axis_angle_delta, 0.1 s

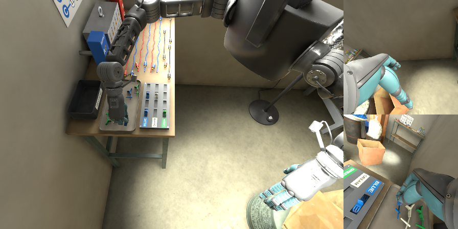R 648 -139 36, -10 7 -99, 63 77 -2, 0, tips 14 38 124, 17 51 125, 6 44 68, -10 41 60. L 424 394 187, 0 0 -100, -100 0 0, 96, tips 15 12 123, 21 -106 124, 4 -106 125, -13 -107 122. Camera 731 234 700, -35 -36 -87, -78 62 5

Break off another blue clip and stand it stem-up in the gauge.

right position: 0.3 -0.2 0.2; rotation: 0.52 0.85 0.00 9.1; thumb: 0.2 0.5 -0.1; index: 0.0 -0.3 -0.1; middle: 0.0 0.0 0.1; ring: 0.0 0.0 0.0
left position: 0.0 0.0 0.0
